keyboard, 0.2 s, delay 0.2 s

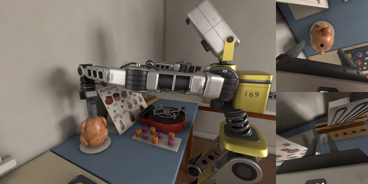R 26 234 1165, -33 91 24, 58 0 81, 36. L -241 252 616, 0 100 0, 52 0 -86, 110. Base. Camera 435, -1 24 97, 100 3 0

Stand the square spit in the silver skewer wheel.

R> f1
